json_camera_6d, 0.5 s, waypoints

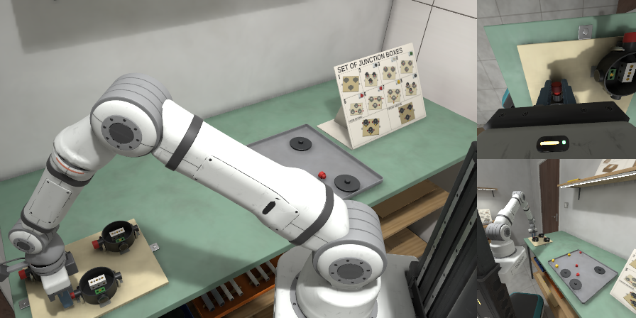R -394 315 891, 0 79 61, -53 -52 67, 20. Base. Camera 824, 0 -80 -60
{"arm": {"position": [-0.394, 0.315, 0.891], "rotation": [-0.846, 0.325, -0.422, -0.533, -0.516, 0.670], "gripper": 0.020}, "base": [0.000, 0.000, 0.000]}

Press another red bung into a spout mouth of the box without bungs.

{"arm": {"position": [-0.382, 0.312, 0.896], "rotation": [-0.846, 0.326, -0.421, -0.533, -0.516, 0.671], "gripper": 0.000}, "base": [0.000, 0.000, 0.000]}
